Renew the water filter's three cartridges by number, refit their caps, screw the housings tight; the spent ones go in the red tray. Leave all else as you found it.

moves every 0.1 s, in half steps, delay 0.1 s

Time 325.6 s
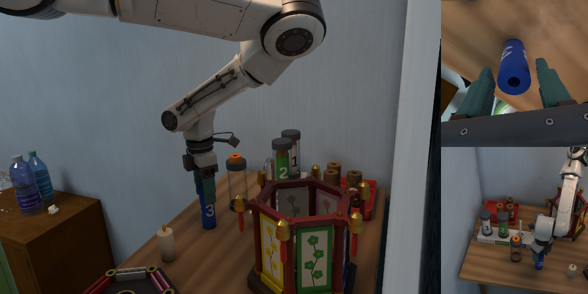C519 R481602445500600500540500408045e527498388

R500498500500500500460
R500500500500500500464
hold
R500498500
R500486500
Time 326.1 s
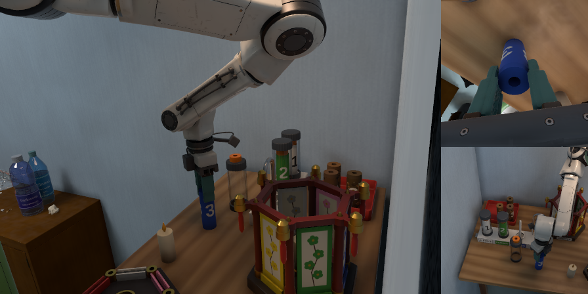C519 R482602445500600500540500408035e527498388

R500470500
R503448501500494500500
R509432501498484501500
R527420506498476501500
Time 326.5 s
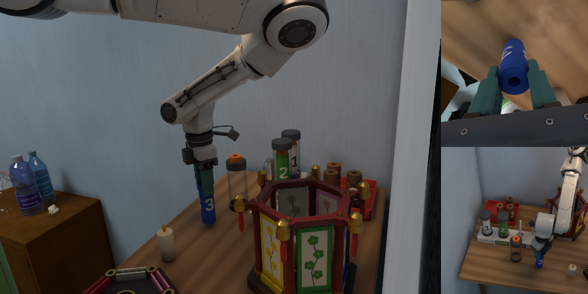C519 R482594445500600500543500410034e529490387

R547418510500470500500e509398495
R566422514500468500500
R577428517500470500500
R581432516500470500500
